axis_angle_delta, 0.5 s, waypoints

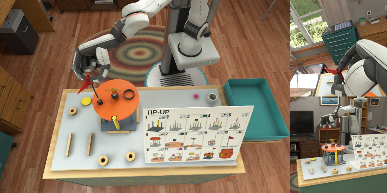R 508 -623 336, 72 -33 -62, -42 -91 0, 0, tips 25 50 154, 26 78 157, 9 64 89, -14 61 79, -31 59 73. Camera 920 -484 892, -48 9 -87, 20 98 -1

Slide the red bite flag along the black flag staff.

position: -0.1 -0.3 0.0; rotation: 0.00 0.00 -1.00 12.9; gripper: 0.1; thumb: 0.1 0.6 -0.2; index: 0.1 -0.6 -0.3; middle: 0.0 -0.1 0.0; ring: 0.0 0.0 0.0; little: 0.1 0.0 0.0
